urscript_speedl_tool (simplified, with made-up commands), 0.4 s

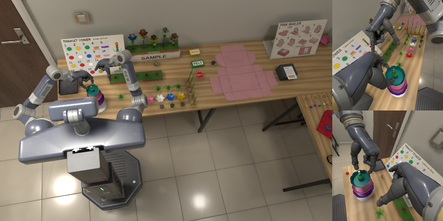R -284 1386 848, -22 93 -30, -81 0 58, 70, tips 15 -12 123, 16 104 124, 6 43 75, -10 40 66, -21 39 60. L -361 1405 778, 34 91 -25, -58 0 -81, 21, tips 15 -21 124, 15 -71 125, 6 -44 69, -10 -41 62, -22 -40 55. Base. Camera 1685, 8 91 40, 100 -8 0

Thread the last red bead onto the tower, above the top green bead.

right: speedl(in_tool([0.000, 0.000, 0.000, 0.00, 0.00, 0.00]), a=5)
right: rq_move(68)
right: set_thumb([0.000, 0.000, 0.000])
right: set_index([0.000, 0.000, 0.000])
right: set_middle([0.000, 0.000, 0.000])
right: set_ring([0.000, 0.000, 0.000])
right: set_little([0.000, 0.000, 0.000])
left: speedl(in_tool([-0.182, -0.020, -0.060, 0.00, 0.00, 0.00]), a=5)
left: rq_move(194)
left: set_thumb([0.000, 0.000, 0.000])
left: set_index([0.000, 0.000, 0.000])
left: set_middle([0.000, 0.003, 0.010])
left: set_ring([0.000, 0.000, 0.007])
left: set_little([-0.001, 0.000, 0.006])
set_base([0.000, 0.000, 0.000])
